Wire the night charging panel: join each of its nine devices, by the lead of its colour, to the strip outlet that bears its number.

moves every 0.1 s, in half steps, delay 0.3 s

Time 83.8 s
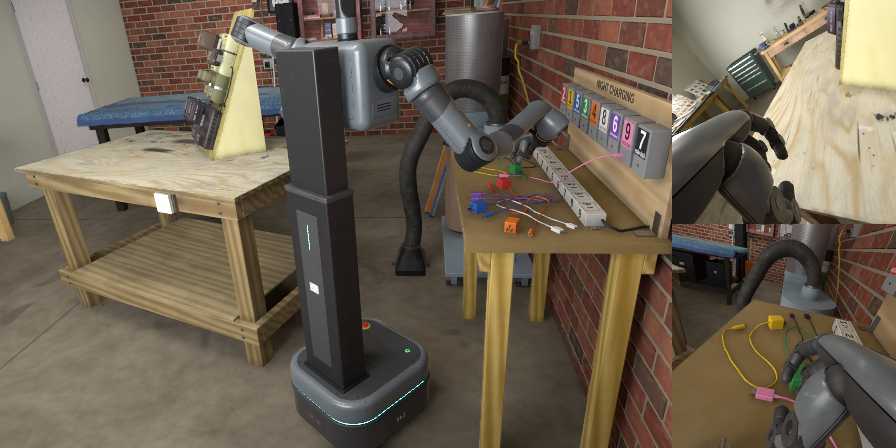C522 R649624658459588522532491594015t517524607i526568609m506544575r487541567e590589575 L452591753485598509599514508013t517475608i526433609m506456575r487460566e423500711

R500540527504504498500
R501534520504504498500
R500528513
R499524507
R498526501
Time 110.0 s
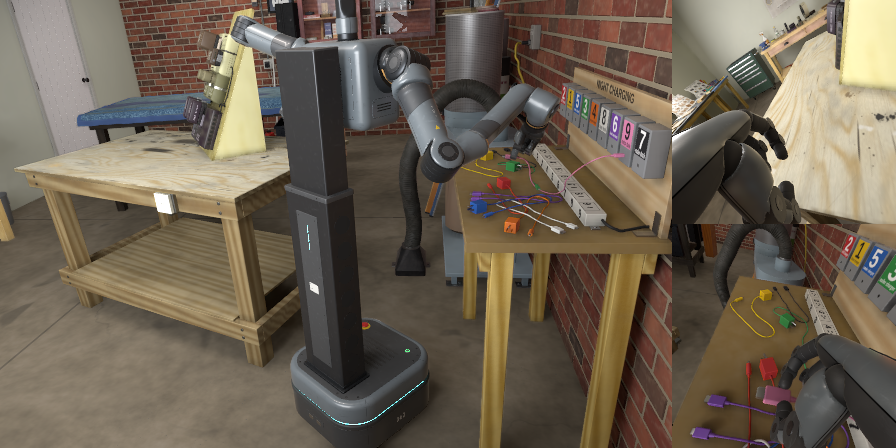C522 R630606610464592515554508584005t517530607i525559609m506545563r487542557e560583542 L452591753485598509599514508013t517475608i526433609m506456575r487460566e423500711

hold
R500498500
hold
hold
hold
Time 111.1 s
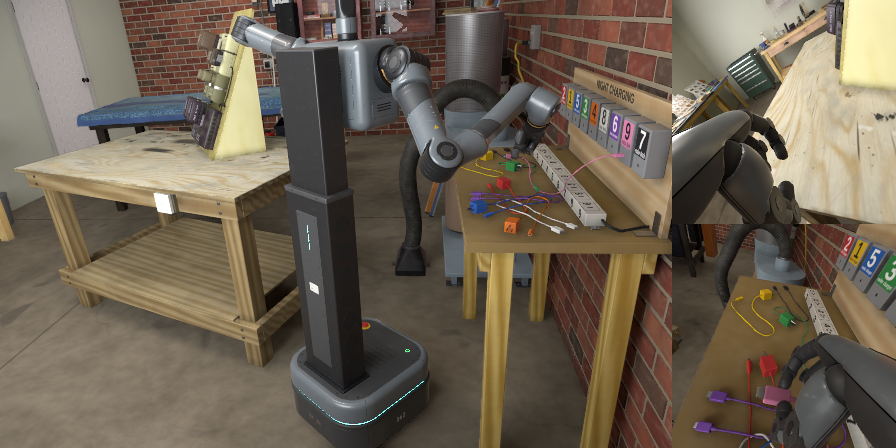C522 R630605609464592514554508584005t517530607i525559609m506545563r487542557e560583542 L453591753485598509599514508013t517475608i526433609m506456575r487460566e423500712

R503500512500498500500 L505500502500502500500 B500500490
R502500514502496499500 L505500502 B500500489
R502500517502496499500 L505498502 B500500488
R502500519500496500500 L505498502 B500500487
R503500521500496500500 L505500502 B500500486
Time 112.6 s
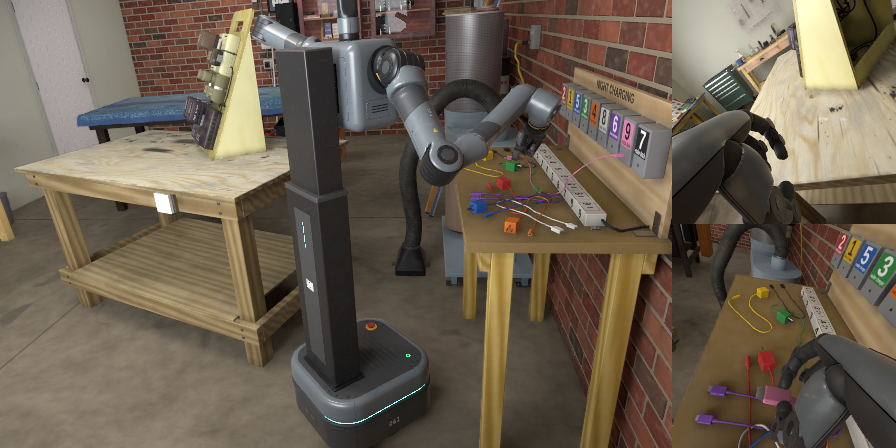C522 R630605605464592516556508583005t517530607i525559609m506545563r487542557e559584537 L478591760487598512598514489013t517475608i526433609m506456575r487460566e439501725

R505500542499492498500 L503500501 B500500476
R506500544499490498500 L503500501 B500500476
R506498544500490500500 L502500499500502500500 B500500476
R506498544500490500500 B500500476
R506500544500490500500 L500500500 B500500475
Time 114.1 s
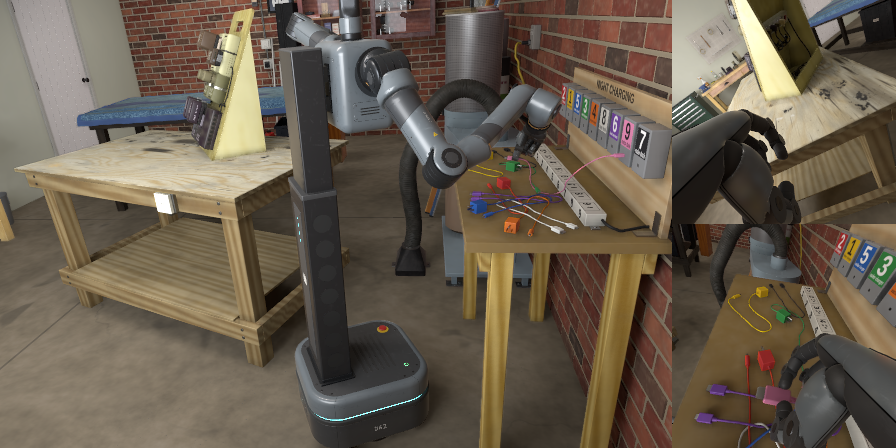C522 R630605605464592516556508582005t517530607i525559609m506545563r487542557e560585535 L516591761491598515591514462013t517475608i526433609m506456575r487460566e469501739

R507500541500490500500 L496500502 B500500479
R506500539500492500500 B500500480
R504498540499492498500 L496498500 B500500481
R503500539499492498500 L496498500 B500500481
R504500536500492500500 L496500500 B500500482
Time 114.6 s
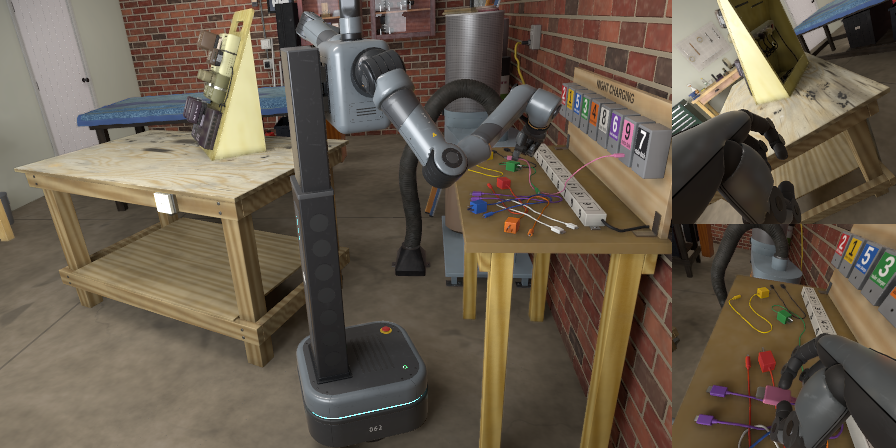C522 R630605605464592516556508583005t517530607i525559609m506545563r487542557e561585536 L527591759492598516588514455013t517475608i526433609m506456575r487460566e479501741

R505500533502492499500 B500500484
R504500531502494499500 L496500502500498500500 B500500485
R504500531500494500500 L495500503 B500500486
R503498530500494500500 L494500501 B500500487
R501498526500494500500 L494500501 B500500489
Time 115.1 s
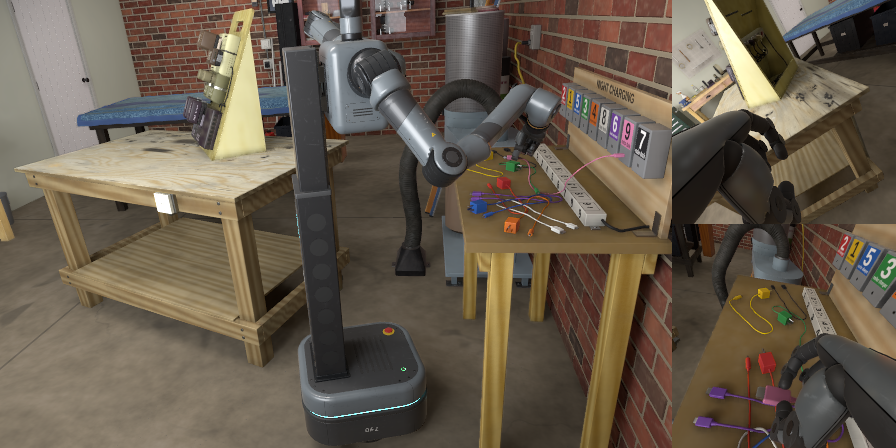C522 R630605607464592515555507583005t517530607i525559609m506545563r487542557e561585537 L535591757493598516585514449013t517475608i526433609m506456575r487460566e486501742

R502500523500494500500 L494500501500498500500 B500500490
R503500521500496500500 L494500501 B500500491
R502500519500496500500 L495500503 B500500492
R502500517500496500500 L495498503 B500500494
R501500515 L494498501500498500500 B500500495
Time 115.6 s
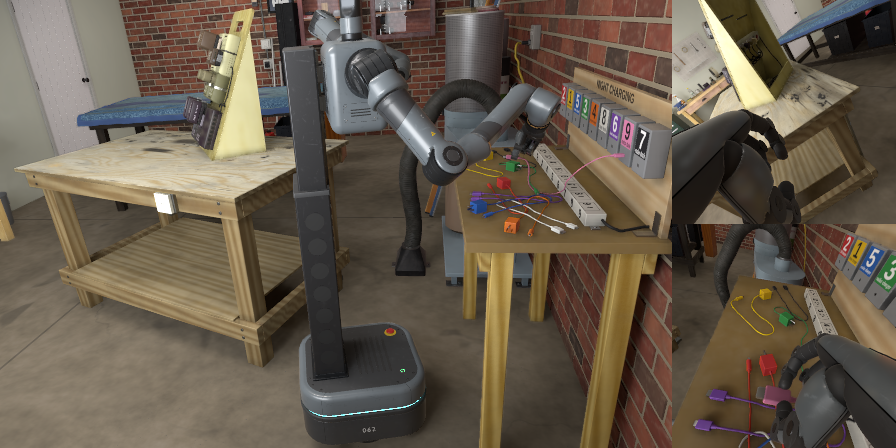C522 R630605608464592515554508584005t517530607i525559609m506545563r487542557e561584538 L539591756494598516584514447013t517475608i526433609m506456575r487460566e491500741

R501498511500498500500 L494500501 B500500497
R502498508 L494500501 B500500498
R501500506500498500500 L494500501
R501500506 L495500503500498500500
R500500504 L495500503
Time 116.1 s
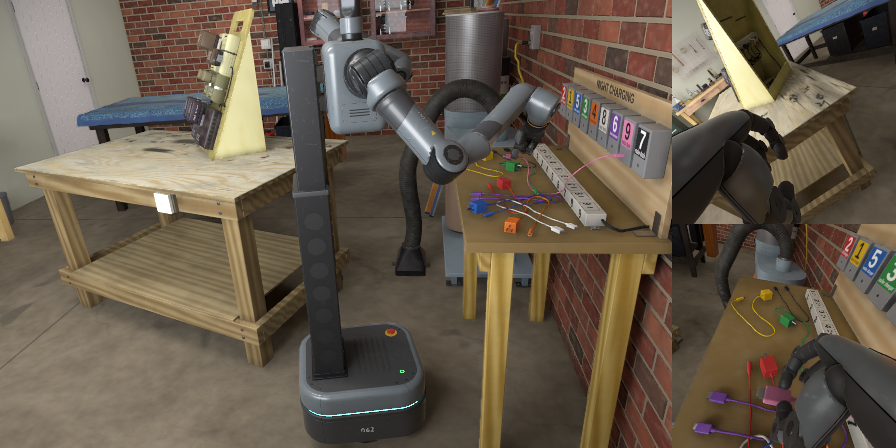C522 R631605610463592514553508584005t517530607i525559609m506545563r487542557e562584539 L540591755494598516583514446013t517475608i526433609m506456575r487460566e492500741

R499500503
hold
hold
hold
hold
R499500494496504497500
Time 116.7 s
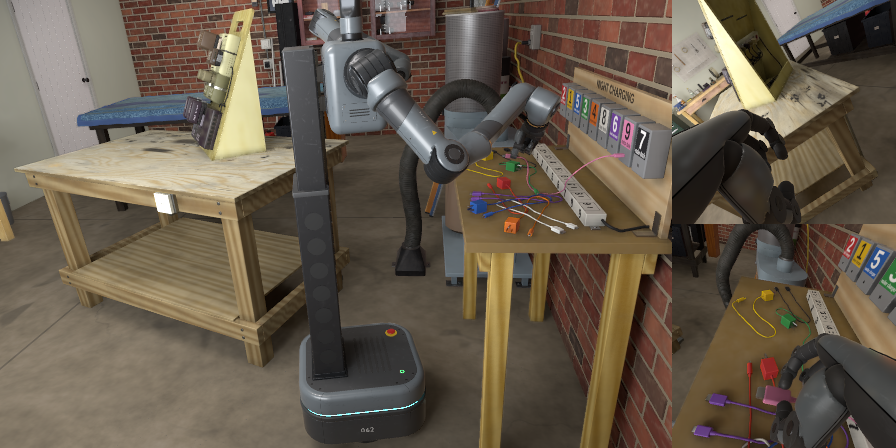C522 R630605611463592514553508585005t517530607i525559609m506545563r487542557e562584540 L539591756494598516584514447013t517475608i526433609m506456575r487460566e491500740

R498498487491508495500
R497498475484512490500
R497496461475518485500
R496494451468526480500
R496494442463532478500
R495496436459534475500
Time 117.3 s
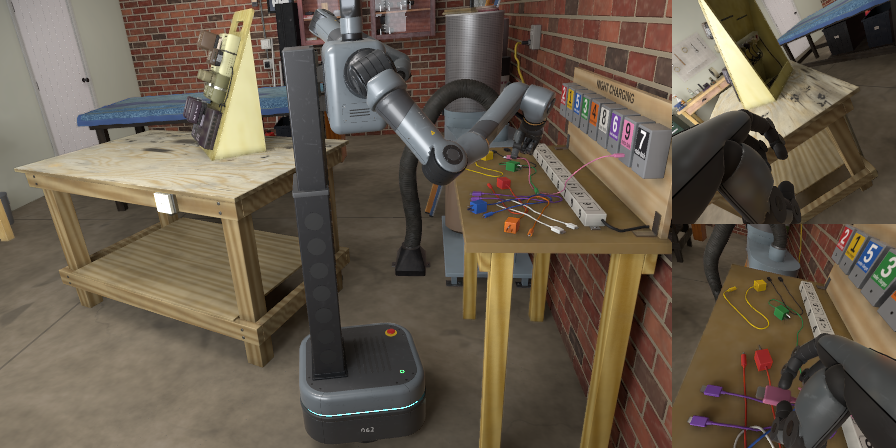C522 R630605606469595508559512580005t517530607i525559609m506545563r487542557e561583537 L539591756494598516584514447013t517475608i526433609m506456575r487460566e491500740

R495498436457536474500
R495496436456536473500
R497498435454536473500
R497498435454536473500
R500498436454534473500
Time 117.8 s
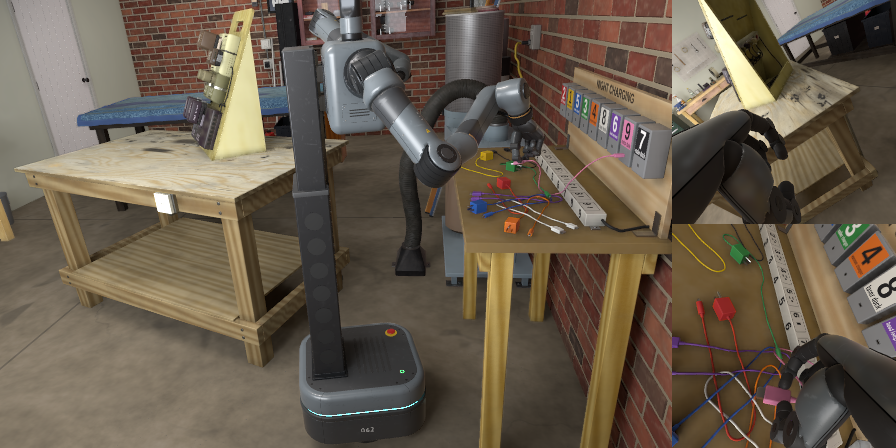C522 R630604589489597479584520550005t517530607i525559609m506545563r487542557e555581528 L539591756494598516584514447013t517475608i526433609m506456575r487460566e491500740

R502500435455534475500
R504502434457536474500
R507502432457534474500
R516504432459532475500
R528504438463530478500
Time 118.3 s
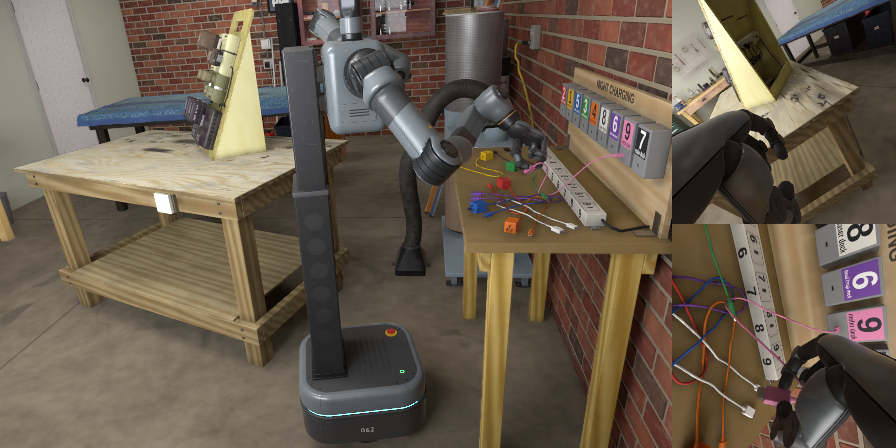C522 R630603570499582443599510512005t517530607i525559609m506545563r487542557e554578524 L539591756494598516584514447013t517475608i526433609m506456575r487460566e491500740

R537506444467526483500
R546508458472522484500 L500500500
R551508477478518486500
R554506501481514489500e548496544
R555506518485510492500e551494551
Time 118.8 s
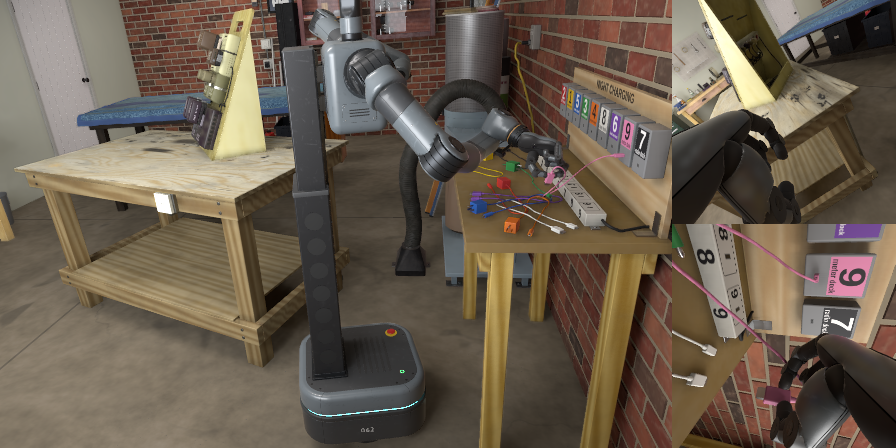C522 R637603552493558419598489483005t517530607i525559609m506545563r487542557e558577526 L539591756494598516584514447013t517475608i526433609m506456575r487460566e491500740

R553504532490508494500
R550504540493506495500
R544504536493504495500
R534502528494504496500
R522500518
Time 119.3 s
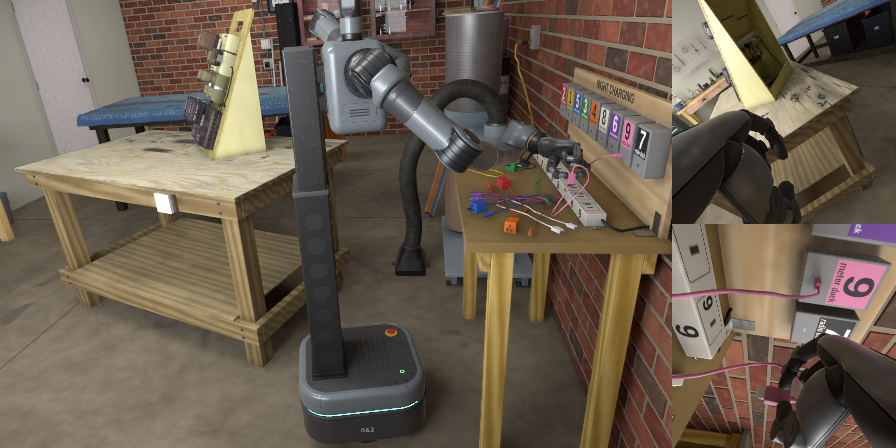C522 R653605556487546412594477474005t517530607i525559609m506545563r487542557e573576543 L539591756494598516584514447013t517475608i526433609m506456575r487460566e491500740

R514500511499500498500
hold
hold
hold
R501500502
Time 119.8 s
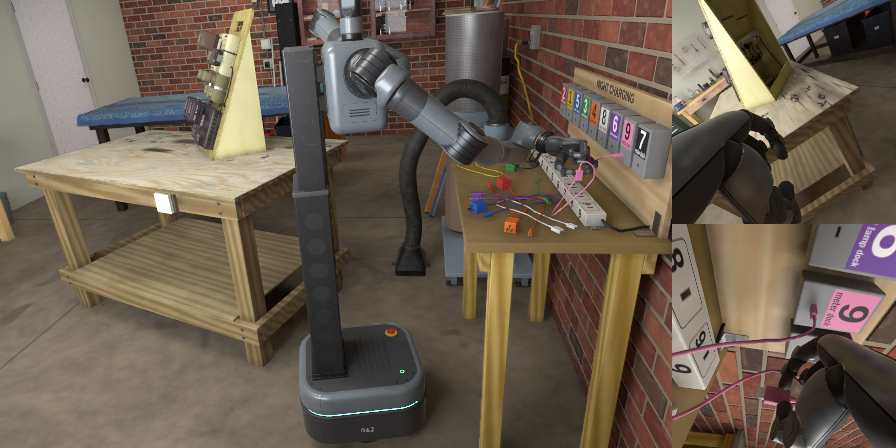C522 R659605561486544411593474472005t517530607i525559609m506545563r487542557e577575551 L539591756494598516584514447013t517475608i526433609m506456575r487460566e491500740

hold
R500502500
R504506498
R507510497
R514518498
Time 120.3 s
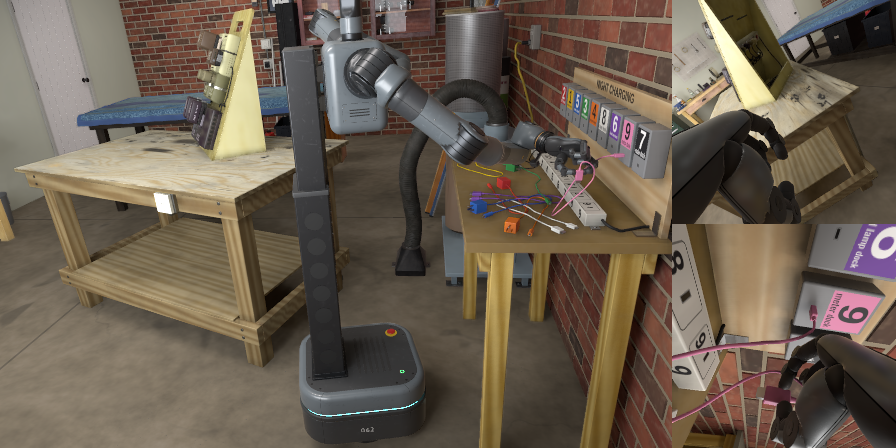C522 R659605561486544411593474473005t517530607i525559609m506545563r487542557e577575551 L539591756494598516584514447013t517475608i526433609m506456575r487460566e491500740

R522526496503498501500
R527532496504498503500
R526534494504498503500
R524536495
R522534496501496502500
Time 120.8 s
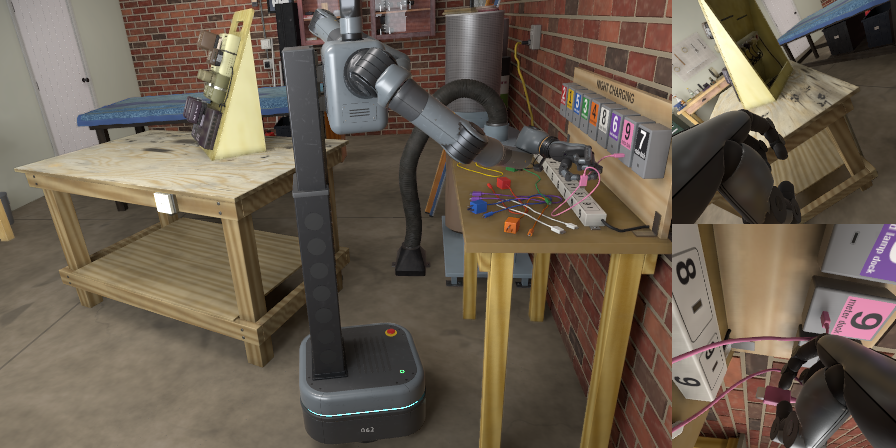C522 R663610560486545412593475473005t517530607i525559609m506545563r487542557e578576554 L539591756494598516584514447013t517475608i526433609m506456575r487460566e491500740

R517530498
R508526498
R502518499502500499500
R500512500
R500506500
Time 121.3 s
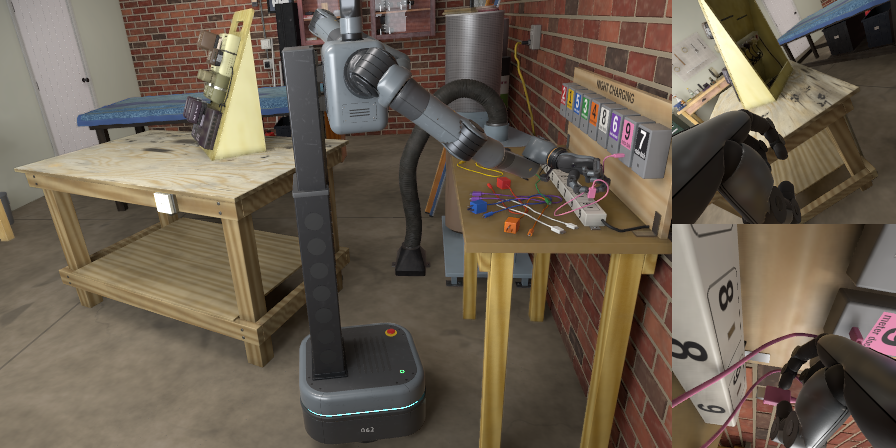C522 R668619560487545412594477474005t517530607i525559609m506545563r487542557e579576561 L539591756494598516584514447013t517475608i526433609m506456575r487460566e491500740

hold
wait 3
R499500498
hold
R499500498
hold
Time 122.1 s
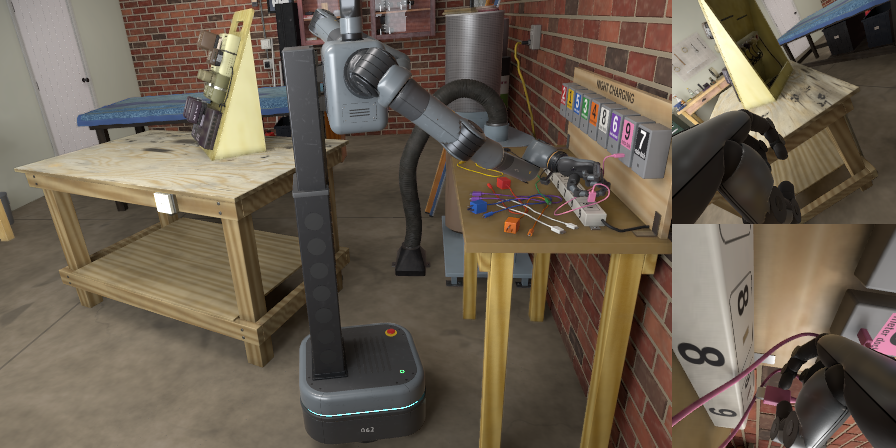C522 R669621559487546412594476474005t517530607i525559609m506545563r487542557e579576562 L539591756494598516584514447013t517475608i526433609m506456575r487460566e491500740

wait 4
R500504500
R500508500
R500510500
R501510502
R502508504
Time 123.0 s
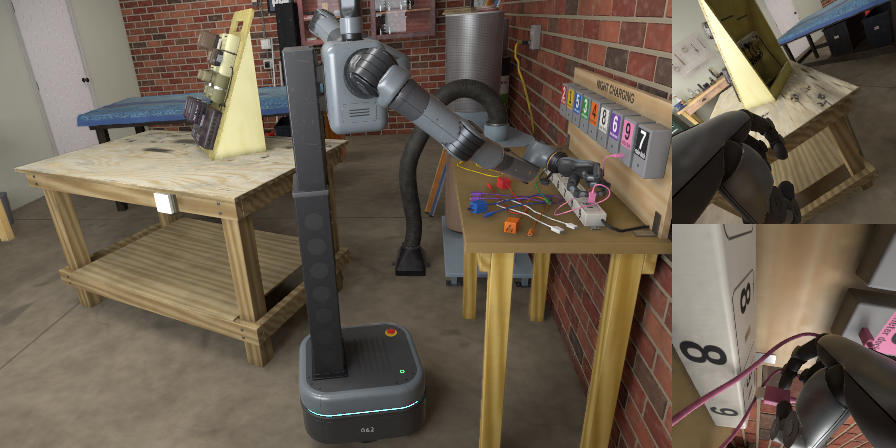C522 R668622559487546412594477474005t517530607i525559609m506545563r487542557e579576563 L539591756494598516584514447013t517475608i526433609m506456575r487460566e491500740

R502506504
R500504504
R500504504
hold
R501502502
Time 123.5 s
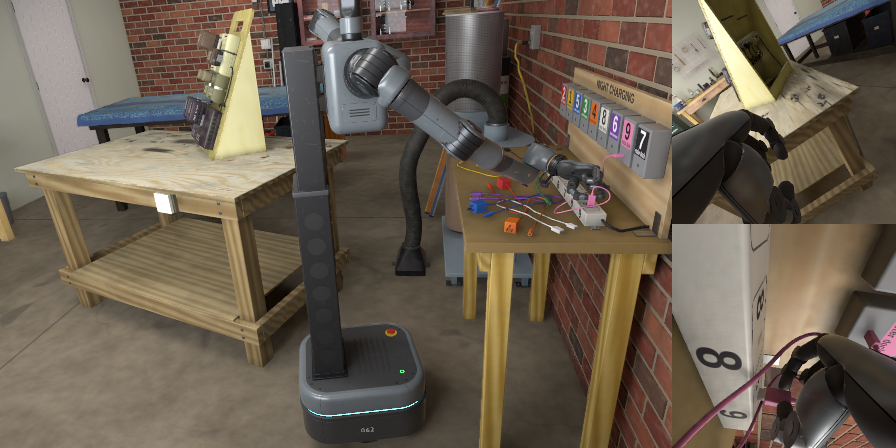C522 R669624560487546412594476474005t516531607i525559609m506545563r487542557e579577564 L539591756494598516584514447013t517475608i526433609m506456575r487460566e491500740

R500500500
hold
hold
hold
R500502500
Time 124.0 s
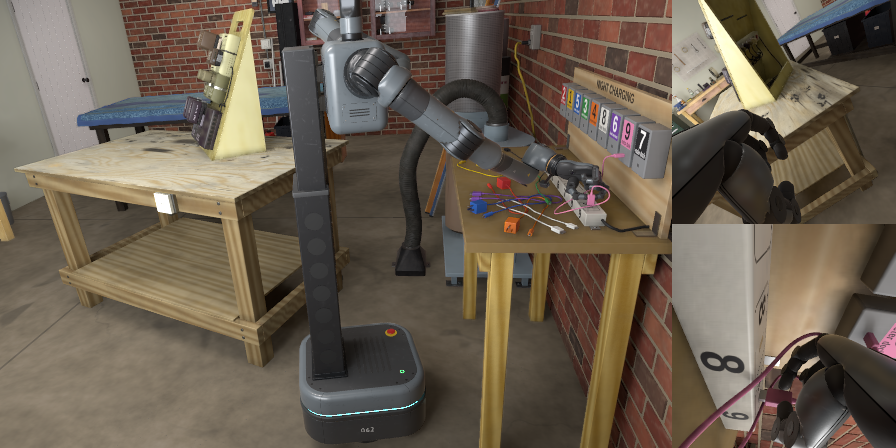C522 R669624561487546412594476474004t516531607i525559609m506545563r487542557e579577565 L539591756494598516584514447013t517475608i526433609m506456575r487460566e491500740

R500506500
hold
R500506500
R500506500
hold
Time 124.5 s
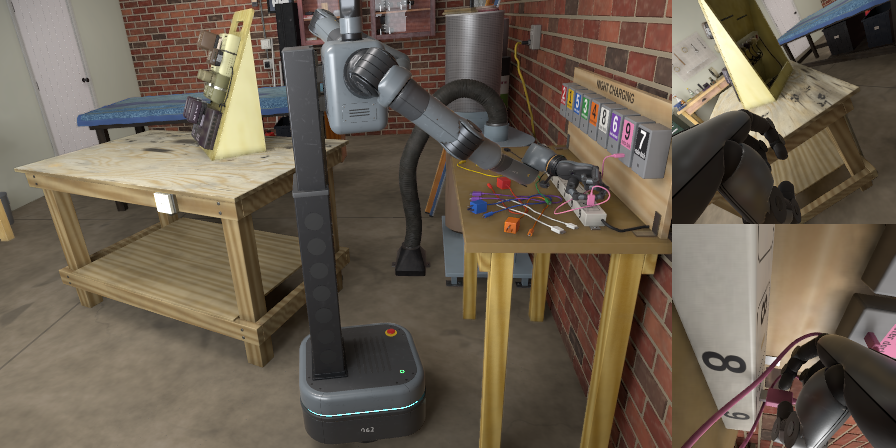C522 R669625561487546412594476474004t515531607i525559609m506545563r487542557e579577566 L539591756494598516584514447013t517475608i526433609m506456575r487460566e491500740

R500504500
hold
hold
hold
R500504500
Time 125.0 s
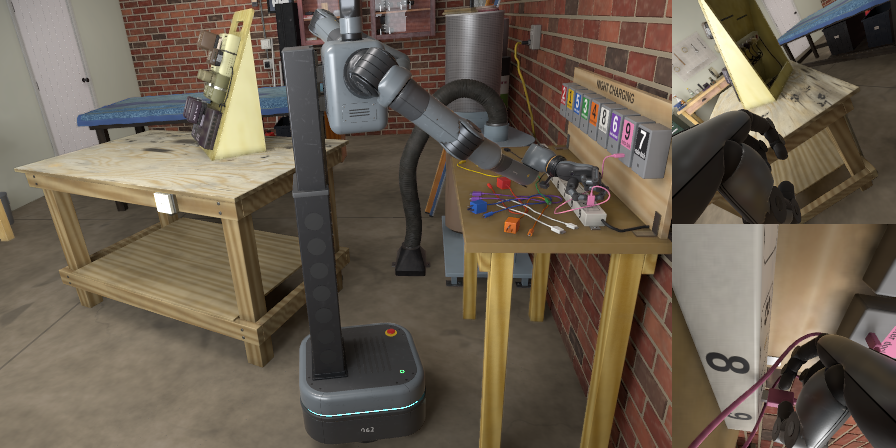C522 R669625561487546412594476474004t515531607i525559609m506545563r487542557e579577566 L539591756494598516584514447013t517475608i526433609m506456575r487460566e491500740

R503506501
hold
hold
hold
R503506501t504514494i499486492r500501500
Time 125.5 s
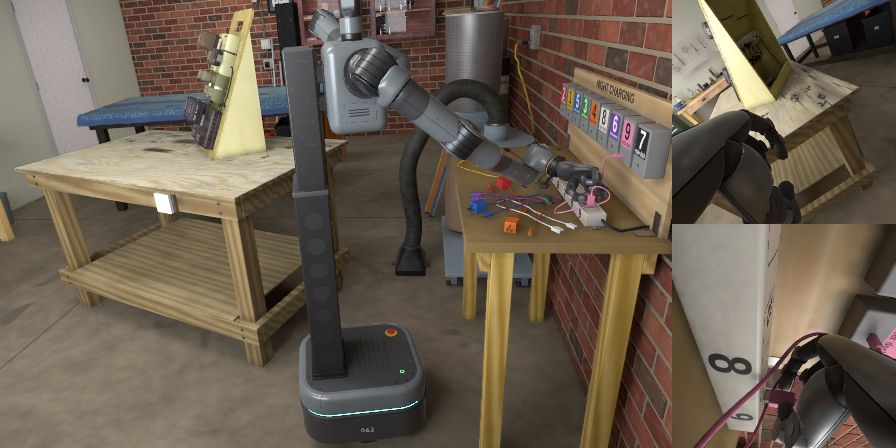C522 R669625561487546412594476474004t515531607i525559609m506545563r487542557e579577567 L539591756494598516584514447013t517475608i526433609m506456575r487460566e491500740

R503508501t504515494
hold
hold
hold
Rt505517492i499486492
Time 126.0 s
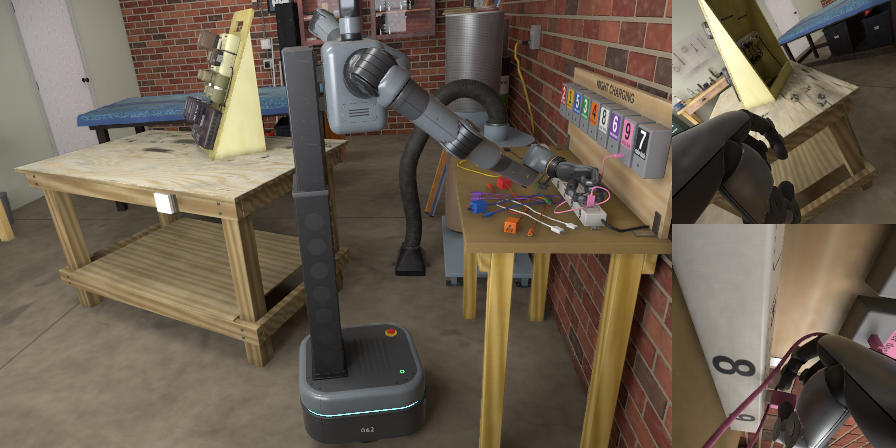C522 R669626561487546412594477474004t515531608i525558609m506545563r486543557e579577568 L539591756494598516584514447013t517475608i526433609m506456575r487460566e491500740

hold
hold
hold
hold
hold
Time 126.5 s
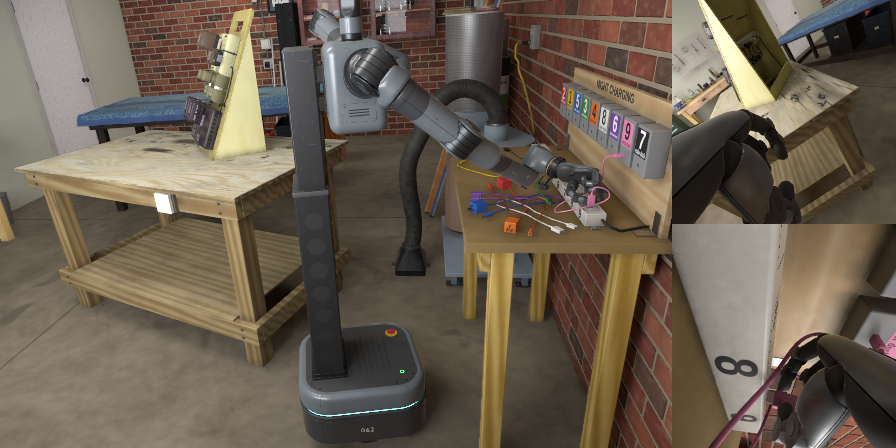C522 R669626561487546412594477474004t515530608i525557609m506545563r486543557e579577568 L539591756494598516584514447013t517475608i526433609m506456575r487460566e491500740

hold
R501500502t504511495i499492495m500500503r500499502
Rt503502498i500502498m500500506r500499505
Rt503496500i501509500m500499510r500497508
Rt502494501i501510500r500498507
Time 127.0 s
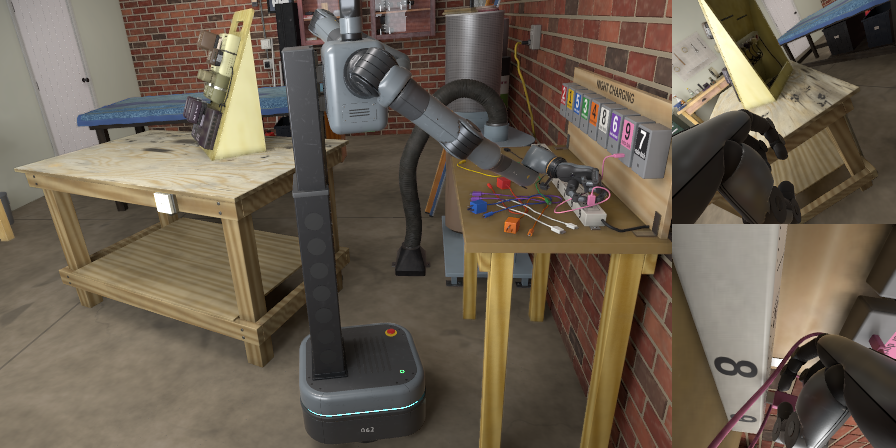C522 R669626561487546412594476474004t515531608i525557609m506545564r486543557e579577568 L539591756494598516584514447013t517475608i526433609m506456575r487460566e491500740

Rt501494500i501509500m500500505r500499505
Rt500497500i501506500m500500502r500500503
Rt500500499
Ri500501500m500500501
Ri500498500
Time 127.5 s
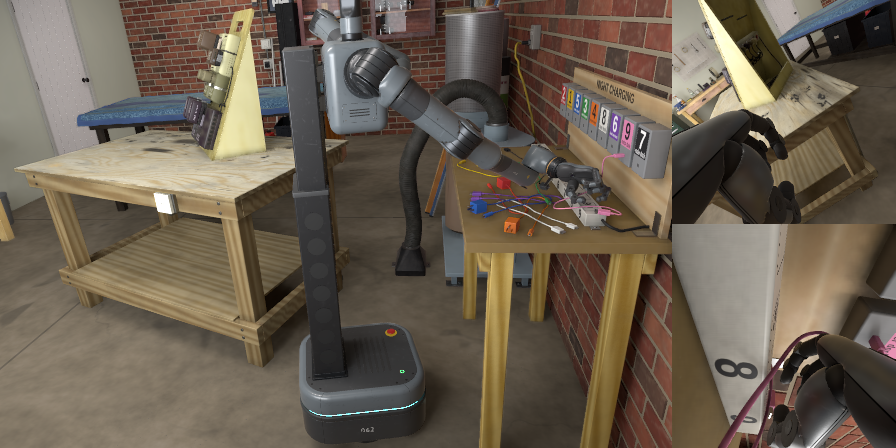C522 R669626561487546412594477474014t518525608i526569609m506544574r487540566e579577568 L539591756494598516584514447013t517475608i526433609m506456575r487460566e491500740

Ri500497500
hold
hold
R496500497504502498500
R495500494509504496500
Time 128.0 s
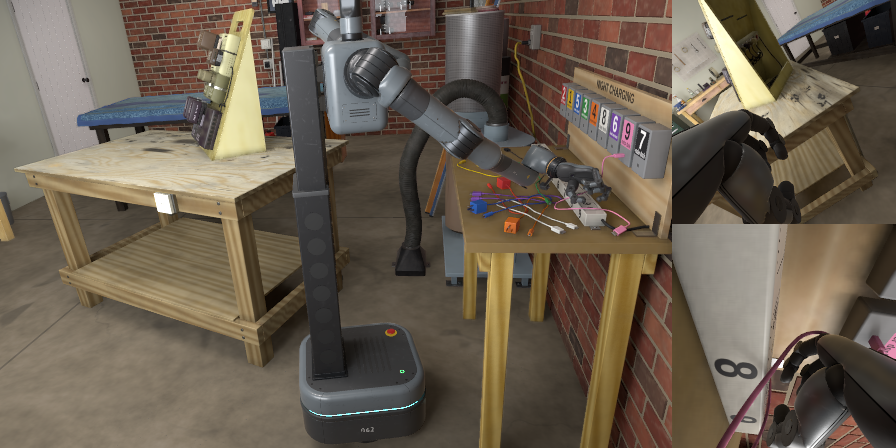C522 R669626561487546412594477474013t518526607i526568609m506544575r487540567e579577568 L539591756494598516584514447013t517475608i526433609m506456575r487460566e491500740

R494500492513504494500
R493500495513504496500
hold
hold
hold
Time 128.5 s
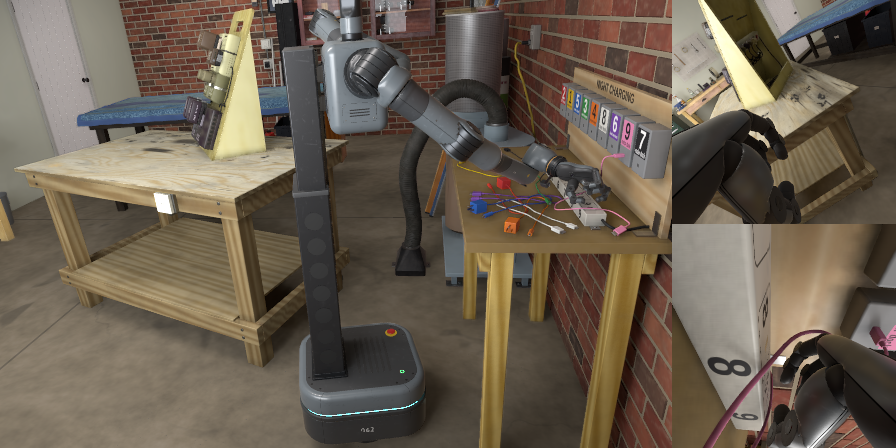C522 R668627561487552416592476470013t518526607i526567609m506544575r487540567e579577565 L539591756494598516584514447013t517475608i526433609m506456575r487460566e491500740

hold
hold
Rt500504500i500495500
hold
Ri500495500
Rt500502500i500495500
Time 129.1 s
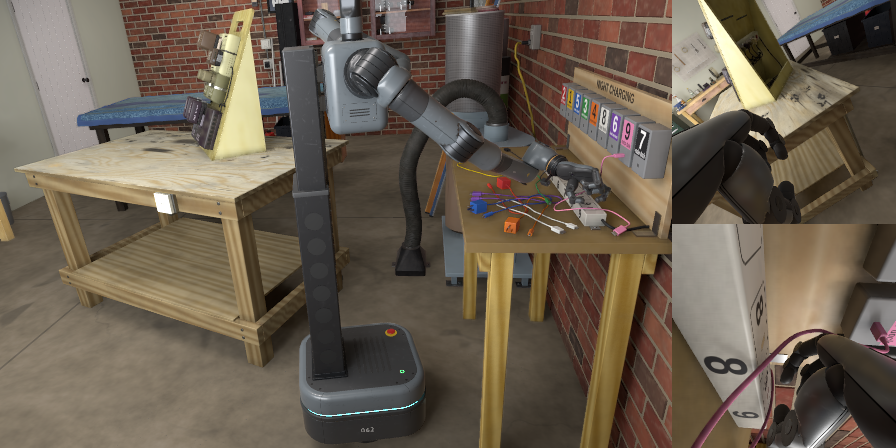C522 R668627560486554417592476469013t518526607i526567609m506544575r487540567e578577564 L539591756494598516584514447013t517475608i526433609m506456575r487460566e491500740

Ri500495500
Rt500502500i500495500
Rt500502500i500495500
Rt500503500i500495500
Rt500504500i500495500
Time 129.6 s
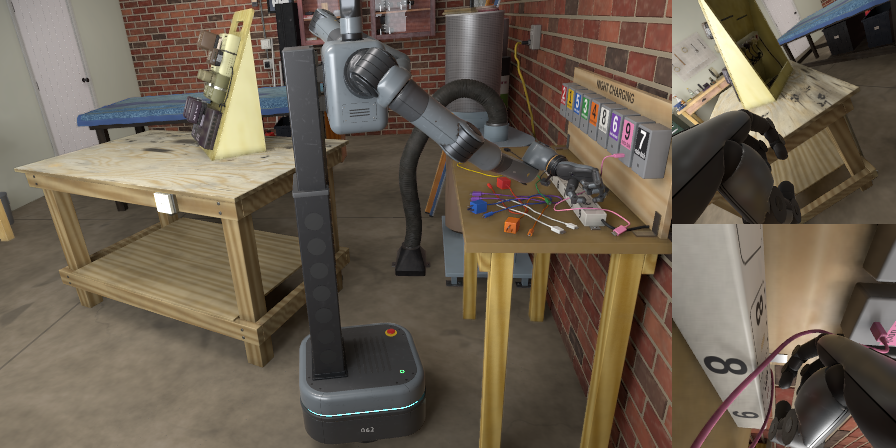C522 R668627560486554417592476469005t518530608i525559609m506544575r487540567e578577564 L539591756494598516584514447013t517475608i526433609m506456575r487460566e491500740

Rt500504500i500495500
Rt500504500i500495499
Rt500504500i500495499
Rt500504500
Rt500505500
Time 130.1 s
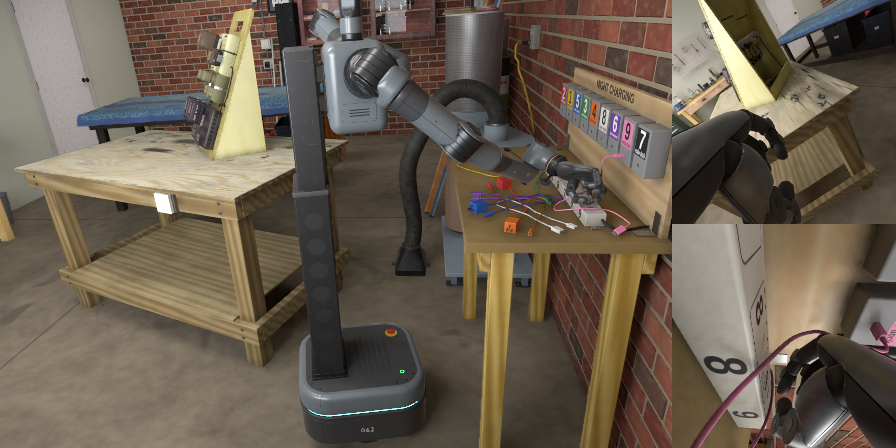C522 R668627560486554417592476469000t518534608i524552609m506544575r487540567e578577564 L539591756494598516584514447013t517475608i526433609m506456575r487460566e491500740

Rt500505500i500498499
Rt500506499
Rt500506499
Rt500506499
Rt501507498
Rt501503498
Rt502507495i500493495m500500498r500500498
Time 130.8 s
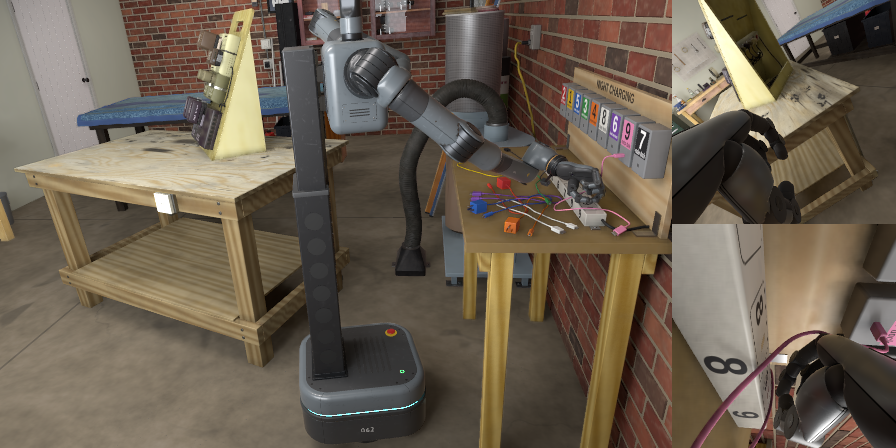C522 R668627560486554417592476469000t516541609i524550610m506544575r487540567e578577564 L539591756494598516584514447013t517475608i526433609m506456575r487460566e491500740

Rt502511493i499489492m500500497r500500497
Rt503513492i499488491
Rm500500497r500500497
Rm500500497r500500497
Rm500500497r500500497
Rm500500497r500500497
Rm500500497r500500497
Rm500500497
